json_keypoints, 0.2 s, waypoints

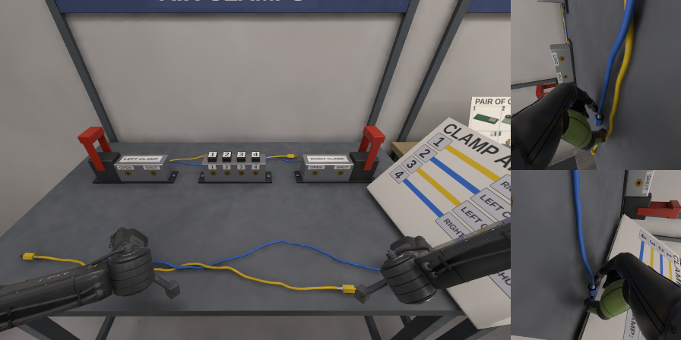R 389 -404 14, -6 -77 -64, 100 -4 -6, 20, tips 15 23 124, 15 71 125, 6 43 74, -10 40 66, -21 39 60. L 418 346 13, 2 77 -64, -100 7 6, 20, tips 14 -22 124, 15 -71 125, 6 -44 75, -10 -40 66, -21 -39 60. Base. Head 0 37. Camera 108 -1 532, 80 0 -61, 0 -100 0
{"right": {"points": [396.4, -311.8, 90.1, 369.0, -403.3, 14.8, 408.6, -404.7, 12.6], "thumb": [15.2, 22.5, 124.3], "index": [15.1, 70.9, 125.1], "middle": [6.3, 43.4, 73.9], "ring": [-10.0, 40.3, 65.8], "little": [-21.5, 39.2, 59.8]}, "left": {"points": [415.2, 254.3, 90.4, 397.8, 347.8, 14.4, 437.8, 344.8, 12.2], "thumb": [13.7, -22.2, 124.2], "index": [15.2, -71.0, 125.3], "middle": [6.5, -43.7, 74.5], "ring": [-9.6, -40.1, 66.2], "little": [-21.2, -39.3, 59.6]}, "base": [0.0, 0.0, 0.000], "head": [-0.001, 0.651]}

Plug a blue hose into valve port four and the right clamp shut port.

{"right": {"points": [396.2, -311.9, 87.6, 369.6, -403.5, 12.3, 407.6, -404.9, 10.1], "thumb": [15.2, 24.9, 124.3], "index": [15.0, 69.0, 125.1], "middle": [6.3, 43.4, 74.0], "ring": [-10.1, 40.3, 65.8], "little": [-21.2, 39.2, 59.9]}, "left": {"points": [414.7, 254.6, 88.7, 398.5, 347.8, 12.6, 435.9, 345.0, 10.3], "thumb": [17.2, -25.2, 124.2], "index": [15.4, -68.6, 125.4], "middle": [6.5, -43.7, 74.6], "ring": [-9.7, -40.2, 66.3], "little": [-20.6, -39.3, 59.0]}, "base": [-0.1, -0.2, 0.000]}
